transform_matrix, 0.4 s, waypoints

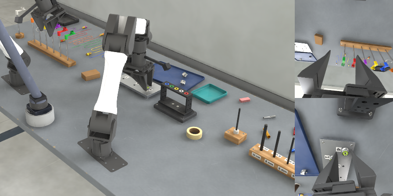R 428 -99 40, -1 0 -100, -92 -38 1, 40. L 215 318 189, 32 -1 -95, 1 100 -1, 75. Camera -579 -1245 885, 57 65 -51, 76 -65 3
right matrix: 0.380 -0.925 -0.006 0.428 -0.925 -0.380 -0.002 -0.099 0.000 0.006 -1.000 0.040; gripper: 0.040
left matrix: -0.947 0.006 0.321 0.215 0.003 1.000 -0.010 0.318 -0.321 -0.008 -0.947 0.189; gripper: 0.075

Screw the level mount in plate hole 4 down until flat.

right matrix: 0.847 -0.532 -0.011 0.424 -0.532 -0.847 -0.007 -0.098 -0.006 0.012 -1.000 0.035
left matrix: -0.948 0.006 0.319 0.215 0.003 1.000 -0.010 0.317 -0.319 -0.008 -0.948 0.189
